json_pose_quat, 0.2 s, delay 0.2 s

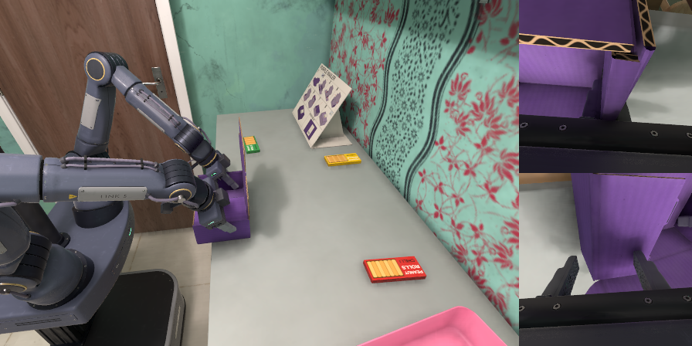R 538 -108 888, 37 38 -85, -15 92 35, 70. L 556 110 823, 54 1 -84, -1 100 0, 9. Base. Camera 588 -649 1402, 6 81 -58, 99 -11 -4
{"right": {"position": [0.538, -0.108, 0.888], "rotation": [0.201, -0.040, 0.960, 0.191], "gripper": 0.070}, "left": {"position": [0.556, 0.110, 0.823], "rotation": [0.280, -0.006, 0.960, 0.002], "gripper": 0.009}, "base": [0.000, 0.000, 0.000]}

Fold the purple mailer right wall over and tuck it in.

{"right": {"position": [0.552, -0.098, 0.850], "rotation": [0.215, -0.015, 0.973, 0.085], "gripper": 0.058}, "left": {"position": [0.556, 0.109, 0.819], "rotation": [0.291, 0.000, 0.957, 0.001], "gripper": 0.000}}
